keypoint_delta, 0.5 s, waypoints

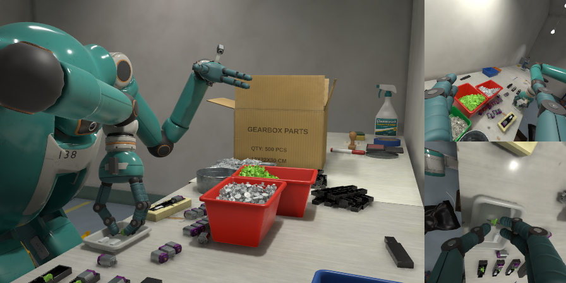R -175 293 784, 5 95 -29, 99 -10 -14, 15, tips 0 -16 145, 12 16 147, -12 15 147. L 26 0 1153, 21 7 -97, -94 -26 -22, 126, tips 0 75 145, 12 -74 147, -12 -74 147. Camera 316, 0 16 99, 100 0 0

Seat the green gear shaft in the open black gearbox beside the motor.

R501500501495501501504500499t500499500i500499500m500500500 L501500500500501499500501499
